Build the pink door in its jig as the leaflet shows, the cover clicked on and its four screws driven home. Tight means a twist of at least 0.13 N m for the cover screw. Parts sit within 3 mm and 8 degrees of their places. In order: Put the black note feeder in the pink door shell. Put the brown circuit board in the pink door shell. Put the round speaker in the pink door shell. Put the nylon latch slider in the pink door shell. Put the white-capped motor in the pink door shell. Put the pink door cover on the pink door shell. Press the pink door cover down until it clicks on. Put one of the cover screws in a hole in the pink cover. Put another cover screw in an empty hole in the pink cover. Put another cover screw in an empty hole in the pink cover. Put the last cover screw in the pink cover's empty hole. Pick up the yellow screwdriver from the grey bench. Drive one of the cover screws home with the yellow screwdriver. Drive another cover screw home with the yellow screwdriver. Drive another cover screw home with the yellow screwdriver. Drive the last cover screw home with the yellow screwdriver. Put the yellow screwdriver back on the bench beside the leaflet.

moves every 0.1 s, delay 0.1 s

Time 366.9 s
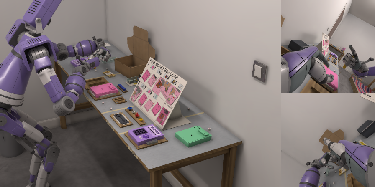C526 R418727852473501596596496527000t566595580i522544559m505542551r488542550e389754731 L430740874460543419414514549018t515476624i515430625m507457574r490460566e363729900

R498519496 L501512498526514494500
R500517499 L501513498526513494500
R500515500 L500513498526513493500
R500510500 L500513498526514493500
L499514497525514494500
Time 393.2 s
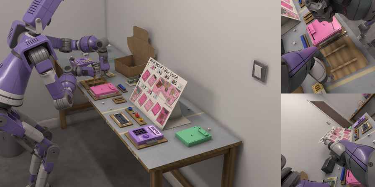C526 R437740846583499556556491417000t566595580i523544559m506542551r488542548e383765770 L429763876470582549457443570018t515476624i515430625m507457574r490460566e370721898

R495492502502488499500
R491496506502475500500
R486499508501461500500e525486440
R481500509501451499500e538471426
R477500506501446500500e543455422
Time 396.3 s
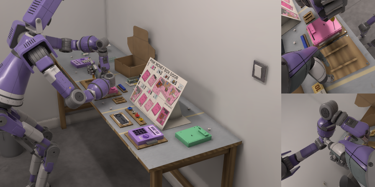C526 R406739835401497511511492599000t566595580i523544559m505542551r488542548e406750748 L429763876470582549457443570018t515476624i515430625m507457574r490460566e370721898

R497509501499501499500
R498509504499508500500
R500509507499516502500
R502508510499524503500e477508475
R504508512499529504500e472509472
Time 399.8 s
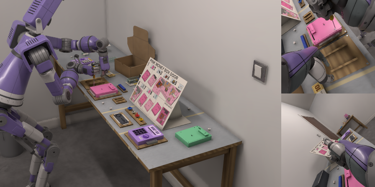C526 R439738842595498530530493405000t566595580i523544559m506542551r488542548e379765782 L429763876470582549457443570018t515476624i515430625m507457574r490460566e370721899

R490499512501462498500e514503444
R486500515500452499500e523496428
R481500514500447500500e532483419
R478500510500446500500e539469420
R476500505500445500500e542454421
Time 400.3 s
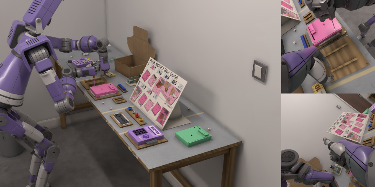C526 R429738851541497591591492459000t566595580i523544559m505542551r488542548e392759747 L429763876470582549457443570018t515476624i515430625m507457574r490460566e370721898

R476500501500447500500e538447433
R481499497500456500500
R485500495500464500500e517465469
R488498495500469500500e504482480
R490500496499472500500e482509491
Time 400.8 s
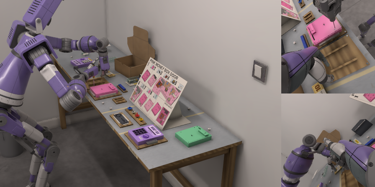C526 R415738850467496594594492533000t566595580i523544559m505542551r488542548e404740724 L429763876470582549457443570018t515476624i515430625m507457574r490460566e370721899

R493502496499478500500e462532503
R496503494499482500500e463534510
R496501493500484499500
R496500494500484499500
R495499495500485500500
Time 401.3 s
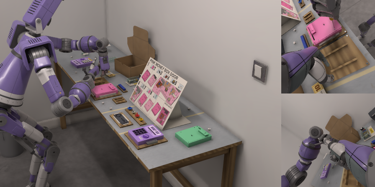C526 R412738847440497580580493560000t566595580i523544559m505542551r488542548e391751727 L429763876470582549457443570018t515476624i515430625m507457574r490460566e370721899

R495499496500484500500
R494501493500478500500
R494500488500464500500
R494500483500457500500
R496501483500460500500
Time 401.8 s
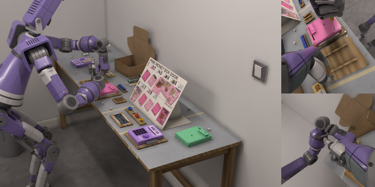C526 R407738841410496544544493589000t566595580i523544559m505542551r488542548e397752734 L429763876470582549457443570018t515476624i515430625m507457574r490460566e370721899

R498503487500471499500
R499502493500484499500
hold
hold
R499500500500500500500
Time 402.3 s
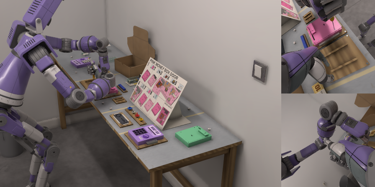C526 R406739835401497511511492599000t566595580i523544559m505542551r488542548e408749747 L429763876470582549457443570018t515476624i515430625m507457574r490460566e370721898

R499501500500500501500
R498505501
R497509502500501500500
R497509504500508500500e492503489
R499508507499516501500
R502507510499523503500
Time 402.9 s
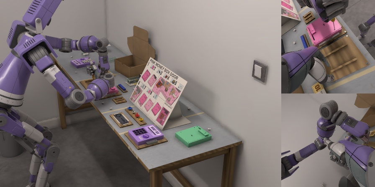C526 R405740837402499519519491598000t566595580i523544559m506542551r488541547e405750743 L429763876470582549457443570018t515476624i515430625m507457574r490460566e370721898

R504507512500528504500
R506507514500533504500
R507507514500536504500
R509507513501537504500
R511507512501537504500
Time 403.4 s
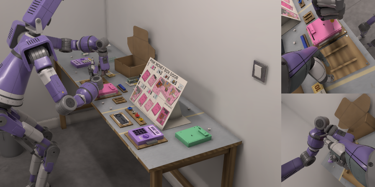C526 R409741845426500567567490574000t566595580i523544559m506542551r488541547e391753730 L429763876470582549457443570018t515476624i515430625m507457574r490460566e370721899

R511506510501533505500
R508504507503526505500e526475486
R508504505503523504500e529477495
R508505505502521504500e510497507
R508505506503523504500e495514514
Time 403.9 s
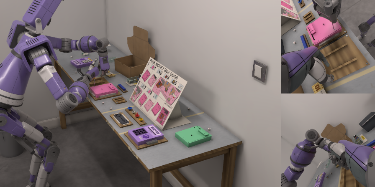C526 R415740850464499593593489536000t566595580i523544559m506542551r488541548e400743724 L429763876470582549457443570018t515476624i515430625m507457574r490460566e370721899

R512505505503531503500e483530525
R517506505503540503500e471543539
R519506502503544503500
R520506498504546503500
R520506494504546502500
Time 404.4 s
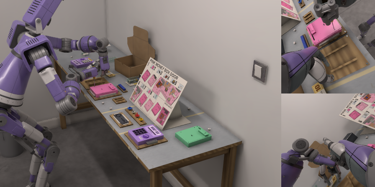C526 R426740852530498595595489470000t566595580i523544559m506542551r488541547e389760745 L429763876470582549457443570018t515476624i515430625m507457574r490460566e370721898

R519507491503545501500e465524567
R515507491503539501500e480511557
R510506492504529500500e489503542
R506506495504517499500
hold
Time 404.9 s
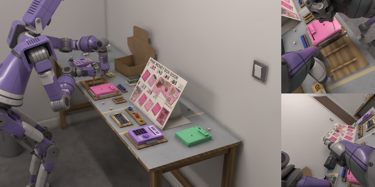C526 R436740847580498560560490420000t566595580i523544559m506542551r488541547e379766768 L429763876470582549457443570018t515476624i515430625m507457574r490460566e370721898

hold
hold
R500499498
R498493498503499499500
R494492502503488498500
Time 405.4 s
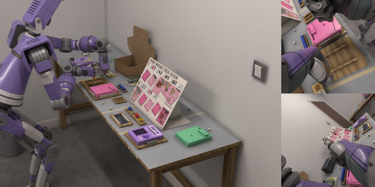C526 R436740846583498556556492417000t566595580i523544559m506542551r488541547e378767770 L429763876470582549457443570018t515476624i515430625m507457574r490460566e370721898

R490496506501475498500
R486499508501461499500e527487439
R481500509501451499500e540473425
R477500506500445499500e546457421
R476500502500446500500e542449431
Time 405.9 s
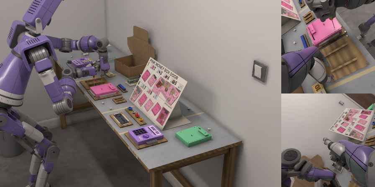C526 R427738851535496594593491465000t566595580i523544559m505542551r488541547e393757740 L429763876470582549457443570018t515476624i515430625m507457574r490460566e370721898

R479499497500453501500e532452448
R484499494500463500500e519463466
R486498494500466500500e503482479
R487497497500471499500
R493502496499479500500e456537508
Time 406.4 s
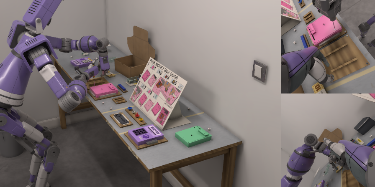C526 R415737850462495592592491538000t566595580i523544559m505542551r488541547e399744724 L429763876470582549457443570018t515476624i515430625m507457574r490460566e370721899

R499505494498486500500e458535514
R499504493498488500500e476520512
R496500495500487500500e495508510
R495500496500486500500
R495499497501486500500
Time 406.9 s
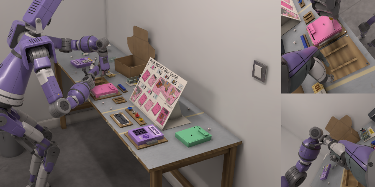C526 R412738847439496579579492561000t566595580i523544559m505542551r488541547e388755729 L429763876470582549457443570018t515476624i515430625m507457574r490460566e370721898

R496499497500487500500
R495500494500481500500
R494501488500466500500
R493500483500457500500
R496501483500460500500
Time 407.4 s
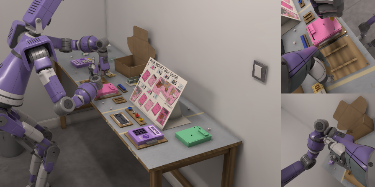C526 R408738842415496553553492585000t566595580i523544559m505542551r488541547e394754736 L429763876470582549457443570018t515476624i515430625m507457574r490460566e370721898

R498502486500469499500
R499502493500483499500
R500501498
hold
hold
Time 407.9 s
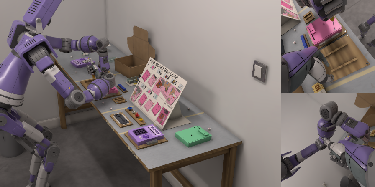C526 R406739835401496511512492599000t566595580i523544559m505542551r488541547e406751748 L429763876470582549457443570018t515476624i515430625m507457574r490460566e370721898

R499501500
R499502500
R498506500
R497509501
R498508504500507500500
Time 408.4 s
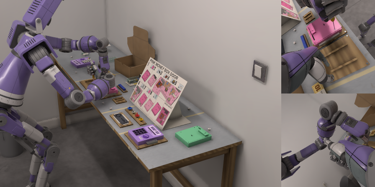C526 R406740835401497511512491599000t566595580i523544559m506542551r488541547e405751748 L429763876470582549457443570018t515476624i515430625m507457574r490460566e370721898

R499508507499514501500
R501507509499521503500e480507478
R503507511500525504500e475508475
R505507512500529504500
R507507513500533504500
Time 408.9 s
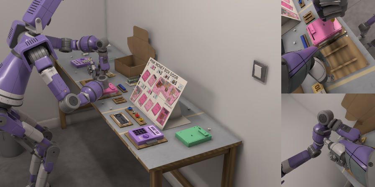C526 R407740842412500547547490588000t566595580i523544559m506542551r488541547e396754737 L429763876470582549457443570018t515476624i515430625m507457574r490460566e370721898

R509506514501537504500
R510507513501537504500
R509506509501530505500
R507506506502521505500
R505505506502515504500e516486490
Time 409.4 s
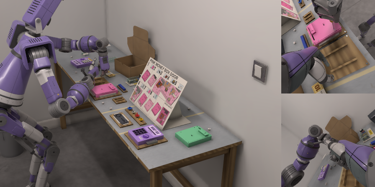C526 R413741849449499586586490550000t566595580i523544559m506542551r488541548e387754728 L429763876470582549457443570018t515476624i515430625m507457574r490460566e370721898

R503503506502513504500e542468488
R504504504503513504500e543467495
R506505505502515504500e519489506
R507505506502518504500
R508505505502519503500
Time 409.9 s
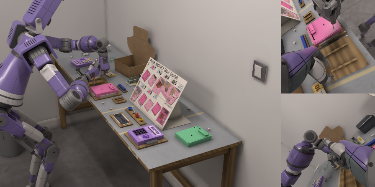C526 R416741851471499596595490529000t566595580i523544559m506542551r488541548e404740724 L429763876470582549457443570018t515476624i515430625m507457574r490460566e370721898

R505505503503512503500
R502505501503505503500
hold
hold
R501498499
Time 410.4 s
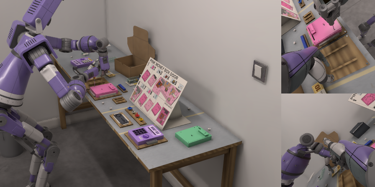C526 R419740852484499599598490515000t566595580i523544559m506542551r488541547e404743728 L429763876470582549457443570018t515476624i515430625m507457574r490460566e370721898

R501492497503498502500
R496491496504488502500
R490493495503477501500
R490498495501476500500
R494502497499482500500e465528501
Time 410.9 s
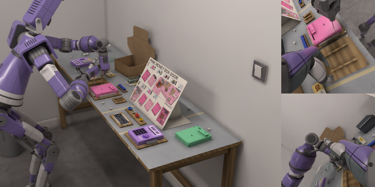C526 R415737850460495591591490540000t566595580i523544559m505542551r488541548e402741724 L429763876470582549457443570018t515476624i515430625m507457574r490460566e370721899

R496503496498486501500e458537509
R495500494501486501500e468527511
R496501494500487500500e486514510
R496499495501487499500e497507509
R495500496500486500500e503504508
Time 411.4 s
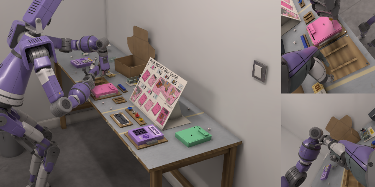C526 R412738847439496579579492561000t566595580i523544559m505542551r488541548e390753728 L429763876470582549457443570018t515476624i515430625m507457574r490460566e370721898

R495499497500486500500e507501509
R495500494500479500500e515499513
R493500487500464500500e529495524
R493500482500456500500e538491535
R495501483500459500500e536489537
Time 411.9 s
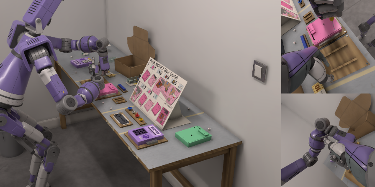C526 R407738840408495539539492592000t566595580i523544559m505542551r488541548e400751738 L429763876470582549457443570018t515476624i515430625m507457574r490460566e370721898

R497502487500469500500
R499501492500483499500
hold
hold
hold
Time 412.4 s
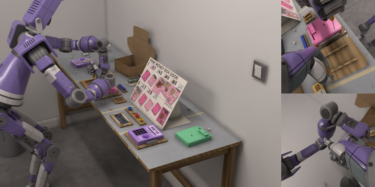C526 R406739835401496511511491599000t566595580i523544559m505542551r488541548e407749747 L429763876470582549457443570018t515476624i515430625m507457574r490460566e370721898

R499501501
R499502501
R499503500
R500504500
R500504500
R500500500
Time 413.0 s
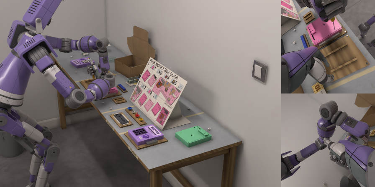C526 R406740835401496511511491599000t566595580i523544559m505542551r488541548e407749747 L429763876470582549457443570018t515476624i515430625m507457574r490460566e370721898

hold
hold
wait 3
R500499500
hold
R500499499
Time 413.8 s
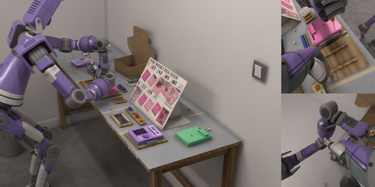C526 R406739835401496511511492599000t566595580i523544559m505542551r488541548e407749747 L429763876470582549457443570018t515476624i515430625m507457574r490460566e370721898

hold
hold
R500501500
hold
R500501500
hold
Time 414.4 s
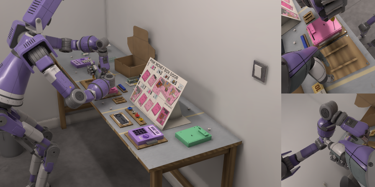C526 R406739835401496511512491599000t566595580i523544559m505542551r488541548e407749747 L429763876470582549457443570018t515476624i515430625m507457574r490460566e370721898

hold
hold
hold
R501501499
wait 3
R499502500
R499504500
R498505500
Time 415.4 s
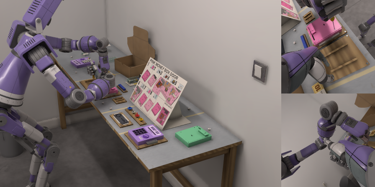C526 R406740835401497511511491599000t566595580i523544559m505542551r488541548e407749747 L429763876470582549457443570018t515476624i515430625m507457574r490460566e370721898

R498506501
R499506501
hold
R500506500
hold
R501506501499501504500
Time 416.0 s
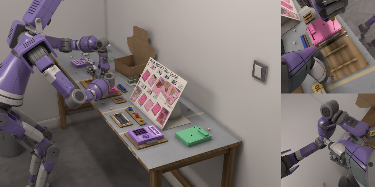C526 R405740835401499511511491599000t566595580i523544559m506542551r488541547e407749746 L429763876470582549457443570018t515476624i515430625m507457574r490460566e370721898

R501506505499510504500
R501506510500521504500
R502506512500526503500
R503506512500527504500
R505506512500528504500
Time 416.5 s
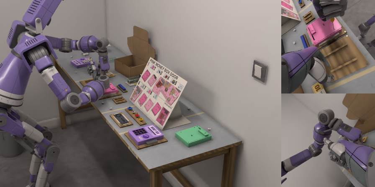C526 R407740841410499543543490590000t566595580i523544559m506542551r488541547e398752737 L429763876470582549457443570018t515476624i515430625m507457574r490460566e370721898

R505505511500528504500
R506505511501528504500e474506482
R507504509501526504500e478504486
R505504505501516504500e485503493
R502504502501507504500
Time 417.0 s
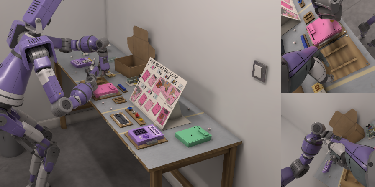C526 R410740847435499576576490564000t566595580i523544559m506542551r488541547e390753730 L429763876470582549457443570018t515476624i515430625m507457574r490460566e370721898

hold
hold
R502498499
R503493498501498503500
R500492496501489503500
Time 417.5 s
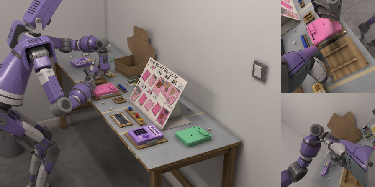C526 R411739847436498577577491563000t566595580i523544559m505542551r488541548e390753728 L429763876470582549457443570018t515476624i515430625m507457574r490460566e370721898

R495496492501477502500
R492499487500463501500
R492500483500455500500
R495501483500459500500
R497502486500468500500
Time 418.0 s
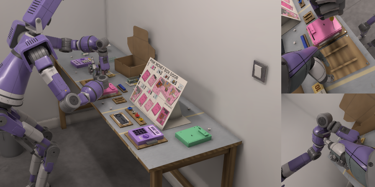C526 R407738838404496527527492596000t566595580i523544559m505542551r487541548e403751742 L429763876470582549457443570018t515476624i515430625m507457574r490460566e370721898

R499502491500481500500
hold
hold
hold
R500500504500508499500
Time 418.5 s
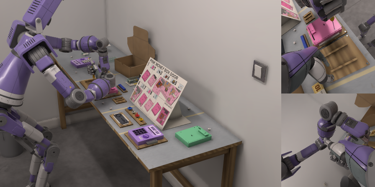C526 R406739835401495511511492599000t566595580i523544559m505542551r487541548e407749747 L429763876470582549457443570018t515476624i515430625m507457574r490460566e370721898

R500500507500514500500e490503482
R499500504500511500500
hold
hold
hold
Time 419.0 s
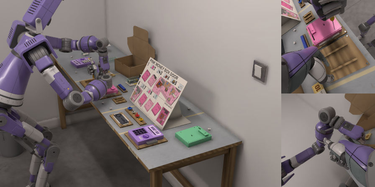C526 R406739837403496525525492597000t566595580i523544559m505542551r487541548e404750742 L429763876470582549457443570018t515476624i515430625m507457574r490460566e370721898

R501500505500512500500
R502500510500521500500
R501500507500517500500
R501500502
hold
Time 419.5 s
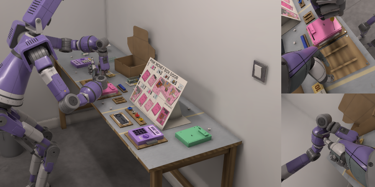C526 R407739841410496544544492589000t566595580i523544559m505542551r487541548e399752737 L429763876470582549457443570018t515476624i515430625m507457574r490460566e370721898

hold
R502500505500512500500
R504500510500524500500
R506500511500530500500
R506500510500528500500
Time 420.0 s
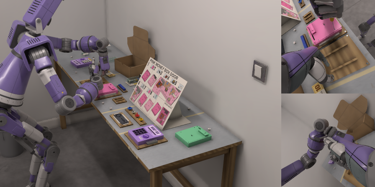C526 R410739845426496567567492574000t566595580i523544559m505542551r487541548e392753731 L429763876470582549457443570018t515476624i515430625m507457574r490460566e370721898

R504500506500518500500
R501500502500507500500
R501500500
hold
R500500500
hold
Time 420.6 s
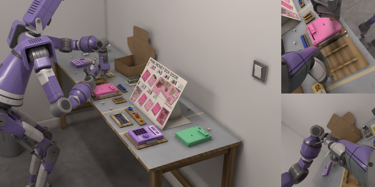C526 R411739847438496578578492562000t566595580i523544559m505542551r487541548e389753729 L429763876470582549457443570018t515476624i515430625m507457574r490460566e370721898

R500501501
R500502501
R499503501
R499503501
R499504501
hold
